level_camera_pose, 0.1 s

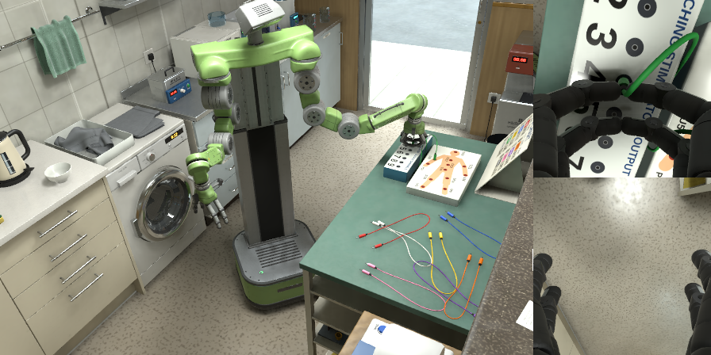R -335 1200 1470, 3 100 3, 71 0 -71, 126, tips 18 -74 147, 18 74 147, -18 74 147, -18 -74 147. L 581 1231 1932, 7 98 20, 95 -1 -31, 3, tips 18 10 128, 18 -9 128, -18 -7 129, -18 7 129. Base. Camera 2111, -5 57 82, 100 9 0
R416800618503600503571500429126t500500500i500500500m500500500r500500500 L645808733507598520595499469003t500500500i500500500m500500500r500500500 B500500500

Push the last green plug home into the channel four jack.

R417800618503600503571500429126 L645806733506598520595500469012t500502503i500496503m500494502r500506502
